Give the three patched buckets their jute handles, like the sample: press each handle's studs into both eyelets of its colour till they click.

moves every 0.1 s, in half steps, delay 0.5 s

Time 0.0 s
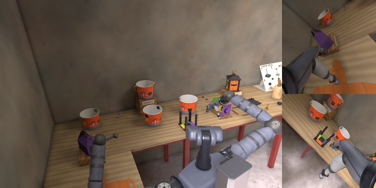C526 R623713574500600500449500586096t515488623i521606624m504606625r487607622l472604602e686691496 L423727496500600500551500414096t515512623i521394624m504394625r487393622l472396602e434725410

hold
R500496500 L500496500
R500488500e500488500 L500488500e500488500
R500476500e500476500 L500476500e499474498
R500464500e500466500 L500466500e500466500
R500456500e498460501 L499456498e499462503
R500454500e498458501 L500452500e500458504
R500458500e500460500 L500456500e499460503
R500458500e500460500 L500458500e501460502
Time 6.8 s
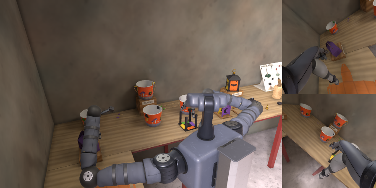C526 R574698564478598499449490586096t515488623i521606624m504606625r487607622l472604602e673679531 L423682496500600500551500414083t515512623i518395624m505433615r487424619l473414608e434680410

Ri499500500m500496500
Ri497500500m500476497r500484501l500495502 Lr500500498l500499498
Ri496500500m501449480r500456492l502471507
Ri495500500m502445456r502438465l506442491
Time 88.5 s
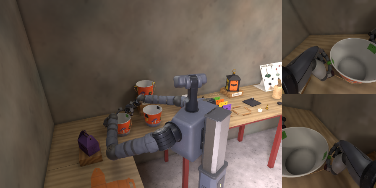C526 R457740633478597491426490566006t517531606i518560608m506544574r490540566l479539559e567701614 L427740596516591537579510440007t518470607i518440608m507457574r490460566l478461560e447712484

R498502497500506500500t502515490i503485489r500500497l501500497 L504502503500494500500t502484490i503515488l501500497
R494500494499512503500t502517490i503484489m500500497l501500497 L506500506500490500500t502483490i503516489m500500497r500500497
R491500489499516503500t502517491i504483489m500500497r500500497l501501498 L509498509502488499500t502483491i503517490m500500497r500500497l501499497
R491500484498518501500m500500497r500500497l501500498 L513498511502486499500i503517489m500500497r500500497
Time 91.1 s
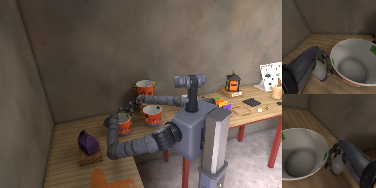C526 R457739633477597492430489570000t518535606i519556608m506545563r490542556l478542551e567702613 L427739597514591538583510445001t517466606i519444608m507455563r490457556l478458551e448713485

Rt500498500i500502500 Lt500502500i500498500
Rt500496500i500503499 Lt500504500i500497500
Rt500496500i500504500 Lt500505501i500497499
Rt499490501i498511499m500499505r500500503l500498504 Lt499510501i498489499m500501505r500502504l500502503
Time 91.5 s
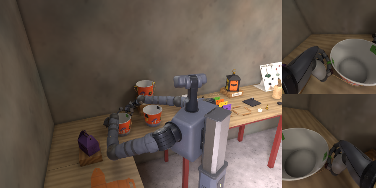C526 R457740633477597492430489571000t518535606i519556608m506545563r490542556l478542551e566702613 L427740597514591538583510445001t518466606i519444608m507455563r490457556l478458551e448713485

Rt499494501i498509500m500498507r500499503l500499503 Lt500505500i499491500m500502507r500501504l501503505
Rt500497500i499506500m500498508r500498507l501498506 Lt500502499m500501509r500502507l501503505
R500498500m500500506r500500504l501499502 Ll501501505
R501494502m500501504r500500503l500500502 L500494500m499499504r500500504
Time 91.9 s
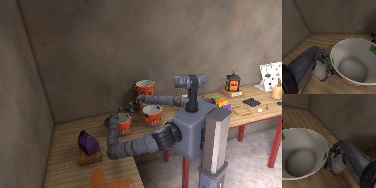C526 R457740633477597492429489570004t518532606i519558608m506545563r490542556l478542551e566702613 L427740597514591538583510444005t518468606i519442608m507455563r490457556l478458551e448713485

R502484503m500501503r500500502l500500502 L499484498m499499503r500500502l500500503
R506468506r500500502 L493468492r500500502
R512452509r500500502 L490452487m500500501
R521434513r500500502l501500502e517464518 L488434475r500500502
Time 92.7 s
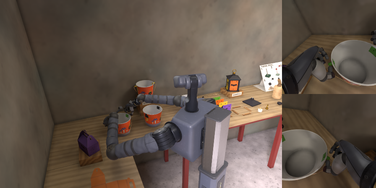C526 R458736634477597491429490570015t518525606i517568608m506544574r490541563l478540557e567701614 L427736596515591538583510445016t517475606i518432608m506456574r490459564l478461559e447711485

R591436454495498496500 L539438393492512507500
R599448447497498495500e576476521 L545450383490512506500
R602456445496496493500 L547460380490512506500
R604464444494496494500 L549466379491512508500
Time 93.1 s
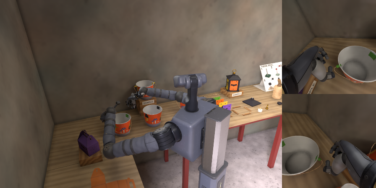C526 R465720636478597491429490570015t518525606i517568608m506544574r490541565l479539559e572693619 L425720588514592537582510443016t517475606i518432608m506456574r490459566l478461559e443705479

R602468445494496494500 L547470380491512508500
R591474449 L542474391490512506500
R575480458495498496500 L535478411491510505500
R551486472 L524486441495508503500
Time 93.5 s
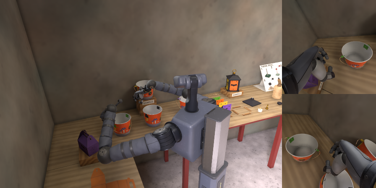C526 R484706627480597489428493569015t518525606i517568608m506544574r490540566l479540559e587688624 L432707565512594531577511437016t517475606i518432608m506456574r490459566l478461559e440697461

R528492484498498497500 L514494467
R512498493 L504498486497502499500
L500500496
L500500500
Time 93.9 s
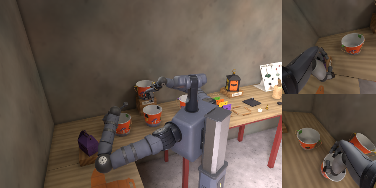C526 R505699616483598486426497567015t518525606i517568608m506544574r490540566l479540559e603686626 L442700540508597524571511430016t517475606i518432608m506456574r490459566l478461559e444689438

hold
hold
B494500494
B485500483
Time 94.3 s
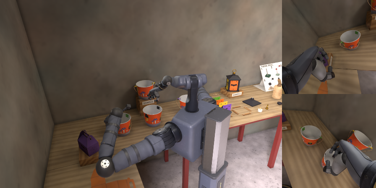C526 R513696611485598485426499567015t518525606i517568608m506544574r490540566l479540559e608685626 L445698531507597521568511427016t517475606i518432608m506456574r490459566l478461559e448685428

B474501469
R510496497 L508494498 B464501457
B455502448
R505498497 L503498498 B448503439
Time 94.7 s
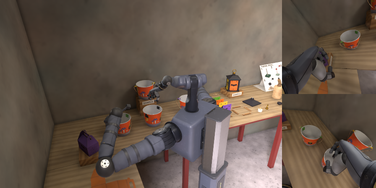C526 R514697611485598485426499567015t518525606i517568608m506544574r490540566l479540559e608685626 L446698531508598521568510427016t517475606i518432608m506456574r490459566l478461559e447685429

R503498496500502500500 B441504432
B437504428
R503496496 L503498496 B435504426
B434505424
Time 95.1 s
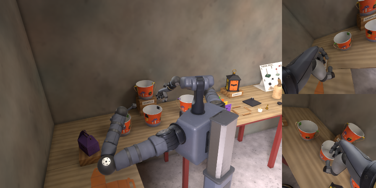C526 R534697608484598486433500574015t518525606i517568608m506544574r490540566l479540559e626685614 L458698534510598520560510421016t517475606i518432608m506456574r490459566l478461559e449685432

B434505425
B437504429
R497500499 B443504436
B449503441
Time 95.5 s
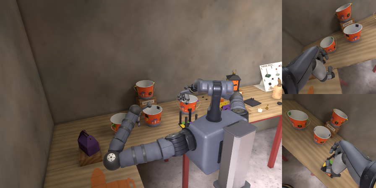C526 R576697592481598490450500587015t518525606i517568608m506544574r490540566l479540559e665685581 L486698537514598517542510410016t517475606i518432608m506456574r490459566l478461559e455685438

B456503451
R496502505 B465502461
B475501473
R496502505 L497502502 B486501486
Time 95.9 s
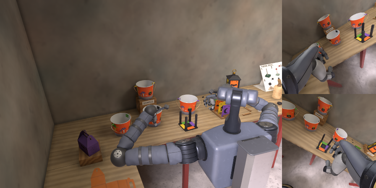C526 R615696566479598494471499596015t518525606i517568608m506544574r490540566l479540559e700685535 L515697532517598514521510403016t517475606i518432608m506456574r490459566l478461559e463685444

R494502506 B497501494
L496504505 B505501495
B511501490
B517501483
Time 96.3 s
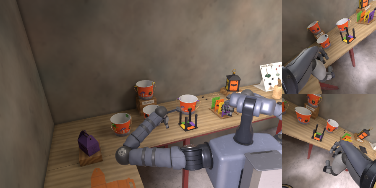C526 R636696546479598498485499599015t518525606i517568608m506544574r490540566l479540559e718685499 L533697526519598512506511401016t517475606i518432608m506456574r490459566l478461559e469685447

B524500477
L502500503 B530500472
R502502503 B536499469
B541499465
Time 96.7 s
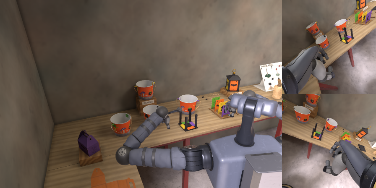C526 R637696545479598498487499599015t518525606i517568608m506544574r490540566l479540559e719685494 L534698527519597511505511401016t517475606i518432608m506456574r490459566l478461559e469685447

B546499461
R503502501 B551498458
B556498454
B560497452
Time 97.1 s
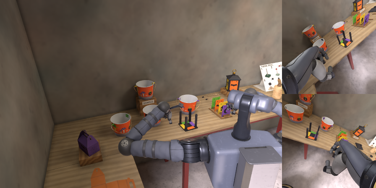C526 R645696554479598499493499600015t518525606i517568608m506544574r490540566l479540559e723685498 L540697542520597510499511401016t517475606i518432608m506456574r490459566l478461559e471685464

B563497449
L503500501 B566496447
B569496447
B571496446
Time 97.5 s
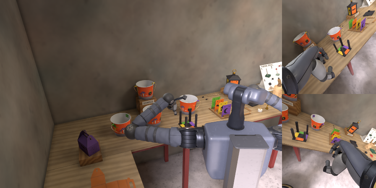C526 R660696569479598501504499600015t518525606i517568608m506544574r490540566l479540559e731685505 L555697569521597508488511401016t517475606i518432608m506456574r490459566l478461559e477685497

B572495446
B573495445
B573495447
B572495449
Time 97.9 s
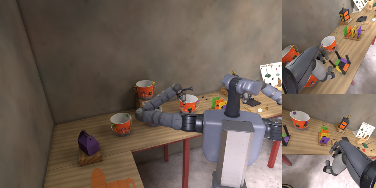C526 R683697588479598504519500598015t518525606i517568608m506544574r490540566l479540559e743685513 L579698604522597504473510404016t517475606i518432608m506456574r490459566l478461559e491685543

B572496449
B571496451
B568496451
B565496452
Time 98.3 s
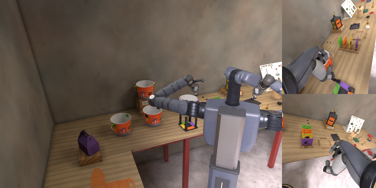C526 R713697604480598508535500594015t518525606i517568608m506544574r490540566l479540559e759685520 L613698638522597501458510410016t517475606i518432608m506456574r490459566l478461559e515685592

B562496456
B559497458
B555497462
B551497465
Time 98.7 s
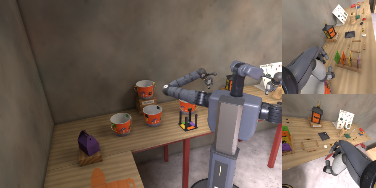C526 R743697616482598511550500587015t518525606i517568608m506544574r490540566l479540559e775685526 L650698665522597497444510418016t517475606i518432608m506456574r490459566l478461559e546685636

B545498468
B540498473
B535498477
L496498497 B529499481
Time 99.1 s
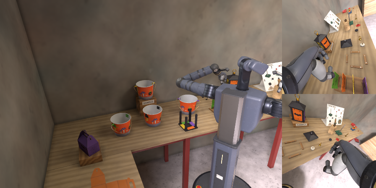C526 R771697622483598513561500579015t518525606i517568608m506544574r490540566l479540559e790685528 L685698683521598494433510427016t517475606i518432608m506456574r490459566l478461559e580685670

R498498501500498500500 L496500500 B522499488
B516499491
B510499494
hold
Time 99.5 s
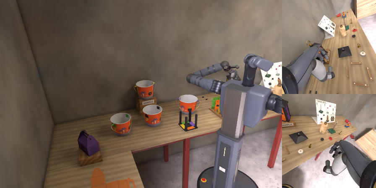C526 R791697623485598515569500572015t518525606i517568608m506544574r490540566l479540559e802685528 L713698693521598492425510434016t517475606i518432608m506456574r490459566l478461559e608685692

B500499504
B500499510
B500499518
L501500502 B500499528
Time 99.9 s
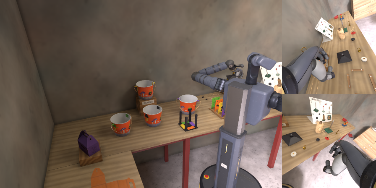C526 R801697624485598515572500570015t518525606i517568608m506544574r490540566l479540559e808685528 L725698697520598491423510437016t517475606i518432608m506456574r490459566l478461559e622685702

R499502503 B500499537
R497500502 B500499545
L496500500 B500499552
R498498501 B500499558
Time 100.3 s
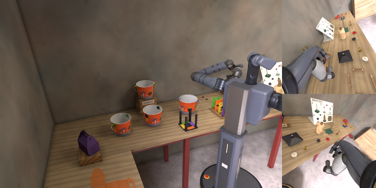C526 R799696627485598515570500572015t518525606i517568608m506544574r490540566l479540559e809685531 L722698698521598492424510436016t517475606i518432608m506456574r490459566l478461559e620685701

B501499564
B501499570
B501499575
R498500501 B500499578
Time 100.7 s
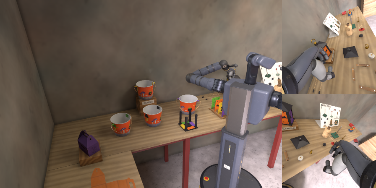C526 R792697641483598513561500579015t518525606i517568608m506544574r490540566l479540559e813685545 L706698703521598494433510427016t517475606i518432608m506456574r490459566l478461559e607685694

L497498499 B501499579
B501499580
B501499582
R500500500 B501499582
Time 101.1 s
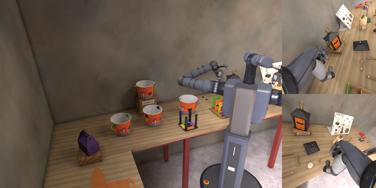C526 R776697663481598509544500590015t518525606i517568608m506544574r490540566l479540559e815685572 L679698706522598498449510415016t517475606i518432608m506456574r490459566l478461559e584685678

L499500498 B501499580
B501499578
B501499575
B501498571
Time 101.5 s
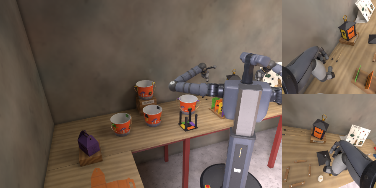C526 R750697684479598505521500598015t518525606i517568608m506544574r490540566l479540559e811685605 L646698702522598504471510405016t517475606i518432608m506456574r490459566l478461559e562685653

R502500499 B501498566
B502498560
B502498553
R503500501 L503500501 B501498548
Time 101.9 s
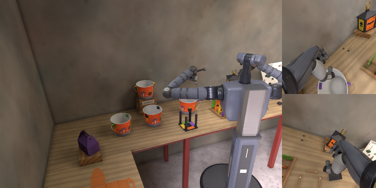C526 R721697698479598499496500600015t518525606i517568608m506544574r490540566l479540559e799685636 L616698691520597509495510401016t517475606i518432608m506456574r490459566l478461559e545685622

B501498540
B502498531
L503498501 B502498523
B501498516
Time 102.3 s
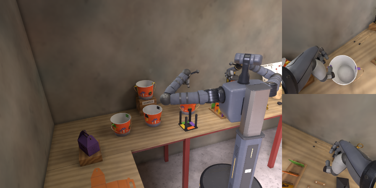C526 R696697704479598495477500597015t518525606i517568608m506544574r490540566l479540559e784685659 L594698676518597513514510402016t517475606i518432608m506456574r490459566l478461559e538685594

R504500500 L502500503 B500498507
hold
hold
hold
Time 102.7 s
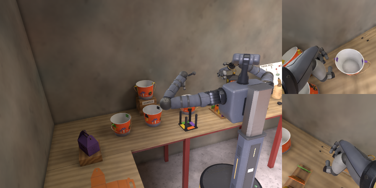C526 R681696705480598493466500594015t518525606i517568608m506544574r490540566l479540559e772685672 L583698666517597515525510404016t517475606i518432608m506456574r490459566l478461559e536685577

hold
hold
hold
R496506509 B500500500
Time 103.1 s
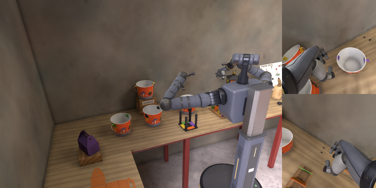C526 R678696705480598493464500593015t518525606i517568608m506544574r490540566l479540559e769685674 L581698665516597515527510404016t517475606i518432608m506456574r490459566l478461559e536685573

R489516522
R481530540
R472544557
R467562571
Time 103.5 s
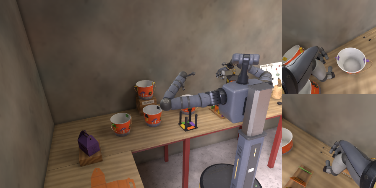C526 R679697705480598493464500593015t518525606i517568608m506544574r490540566l479540559e769685674 L581698665516598515527510404016t517475606i518432608m506456574r490459566l478461559e536685573

R462576579500498500500
R462588579
R465596572
R469600563e466534505
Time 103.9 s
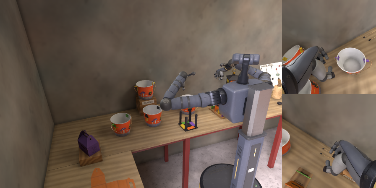C526 R676701712480598493464500593015t518525606i517568608m506544574r490540566l479540559e767687675 L581698665516598515527510404016t517475606i518432608m506456574r490459566l478461559e536685573

R476602555e467536502
R484600541503500501500e473542497
R491600528e480542493
R498596517e490538490
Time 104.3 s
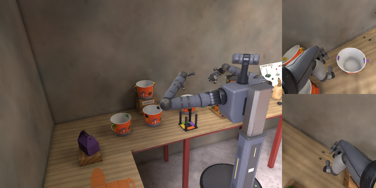C526 R668718728481598491463501593015t518525606i517568608m506544574r490540566l479540559e758694678 L581698665516598515527510404016t517475606i518432608m506456574r490459566l478461559e536685573

R504588507
R505574502
R504560500
R503540501
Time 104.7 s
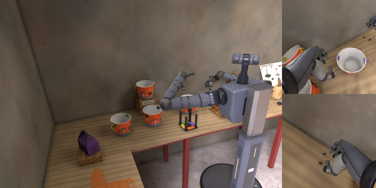C526 R663740739481598492463501593015t518525606i517568608m506544574r490540566l479540559e751702679 L581698665516598515527510404016t517475606i518432608m506456574r490459566l478461559e536685573

R501524502
hold
hold
R499500498
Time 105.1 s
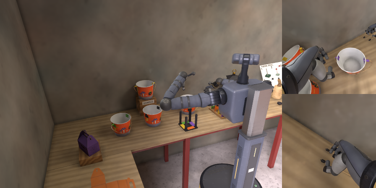C526 R663758741480598492463500593015t518525606i517568608m506544574r490540566l479540559e749710677 L581698665516598515527510404016t517475606i518432608m506456574r490459566l478461559e536685573

hold
hold
hold
R501504497
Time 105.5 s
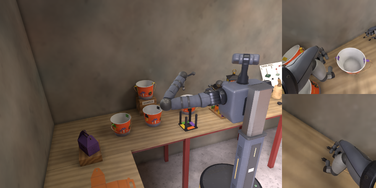C526 R664763741480598493463500593015t518525606i517568608m506544574r490540566l479540559e749713676 L581698665516598515527510404016t517475606i518432608m506456574r490459566l478461559e536685573

R500512496
R499520494
R497526495500502500500
R498526497
R499524498
R501518497
R502510499
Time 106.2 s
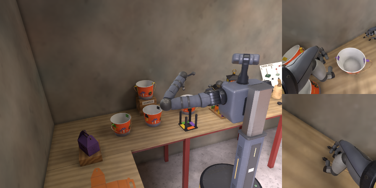C526 R664764740480598493463500593015t518525606i517568608m506544574r490540566l479540559e749713675 L581698665516598515527510404016t517475606i518432608m506456574r490459566l478461559e536685573

hold
hold
R500500500
hold
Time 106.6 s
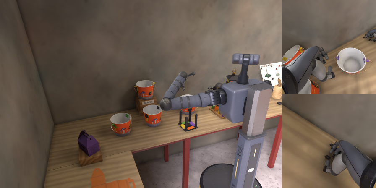C526 R663770740480598493464500593015t518525606i517568608m506544574r490540566l479540559e748716674 L581698665516598515527510404016t517475606i518432608m506456574r490459566l478461559e536685573

Rt500504500i501496500 Lt499503500i499497500
R500502500t500505500i501495500
R500504500i500495500
Ri500495500
Ri500495500
Rt500502500i501495500
Rt500503500i501495500
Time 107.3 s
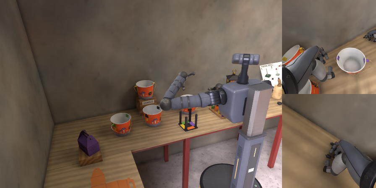C526 R663771739480598493464500593014t518526606i517568608m506544574r490540566l479540559e748716674 L581698665516598515527510404016t517475606i517431608m506456574r490459566l478461559e536685573

Rt500504500i501495500
R500502500i500495500
R500494500t500502499i500497498
R500482500t501509495i502491494m500500497r500500497l500500498 L501500502
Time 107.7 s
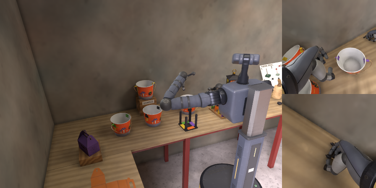C526 R663771739480598493464500593007t518530606i518561608m507544574r490540566l479540559e748716674 L581698665516597515527510404020t517477606i517429608m506456574r490459566l478461559e536685573

R500458500t502516491i503486490 L507500505499504503500
R500438500t502517491i503485490m500500497r500500497l501500497e510470513 L517498509498508508500
R500418500i502485491m500500497r500500497 L531496519496514514500
R500402500t501511495i501489494m500500497r500500497l501501498 L547498531495522519500
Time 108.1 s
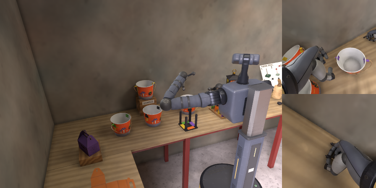C526 R663771739480598493464500593002t518533606i519557608m507544574r490540566l479540559e748716674 L581698665516598515527510404020t517477606i517429608m506456574r490459566l478461559e536685573

R499390503500500500500t501507497i501492496m500500497r500500497l500500498 L563496543495532528500
R497382504503500501500m500500497r500500497l500500498 L576496549496538534500
R497374504505500502500m500500497l500500498e501444518 L584496552498540538500
R497368504506500503500m500500497r500501497l500501498e496442518 L588496551501542538500
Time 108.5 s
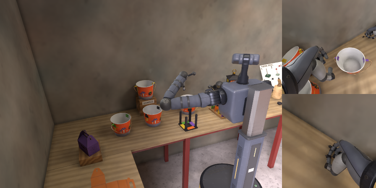C526 R663763739480598493464500593000t518535605i519556607m507544571r490540563l479540557e749713675 L583697666514598514524510403020t517477606i517429608m506456574r490459566l478461559e536686577

R496364505508500502500e495440516 L588494551505544538500
R496364505508500502500m500501498l500501498 L586496551510544538500
R495362507508500502500 L585498549512544537500
R495360507509500504500m500501498r500501499 L585498549515544535500
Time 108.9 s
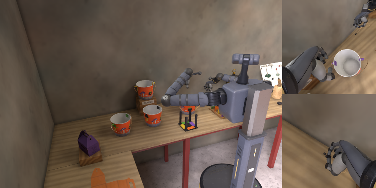C526 R663740740480598494464498593000t517535606i520556608m507544568r490540560l479540554e750704679 L595697674497600509500509400020t517477606i517429608m506456574r490459566l478461559e541690601

R494360506509500504500 L585498549519544533500e550480552
R494362506509500504500 L584498547522544531500
R494362506509500504500r500501499 L581498546526544529500
R494362506509502504500e468422500 L579500547527546528500
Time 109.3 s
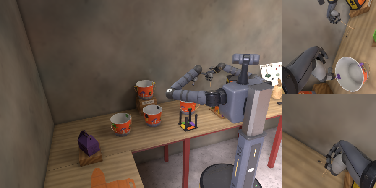C526 R662710741478598500465492593001t518534606i519556608m507544564r490541557l478541552e749691682 L613696686472595517465506406020t517477606i517429608m506456574r490459566l478461559e553687624

R495360507511502503500e465416494 L579500547531546526500
R495362507511500503500e458416491 L577502547532546521500
R496366505509500504500e457418485 L572504547531544519500
R496376505508502502500 L566506548531540515500
